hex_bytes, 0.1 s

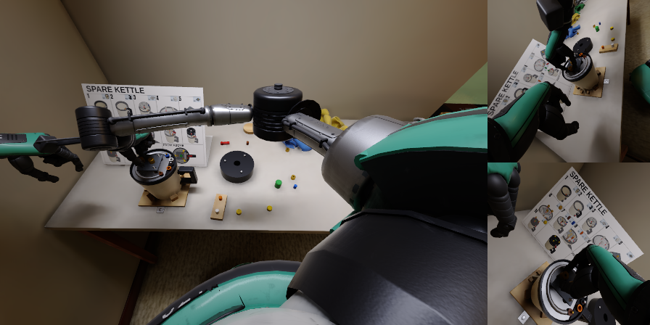R -294 396 332, 1 100 2, -30 -2 95, 11, tips 16 27 125, 16 62 126, 7 45 70, -10 41 62, -22 40 56. L -447 370 257, -1 100 0, -75 0 -66, 22, tips 15 -21 124, 15 -73 125, 6 -43 74, -10 -40 66, -21 -39 60. Base. Head -32 48. Camera 567, 2 77 63, 100 -3 0

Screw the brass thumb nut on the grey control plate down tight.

800800800800800800ECC7BC8257FD8387D77FD800800800800800800800800800800800800800800800C4C800800800800800800800800800800800800800800800800800800800800
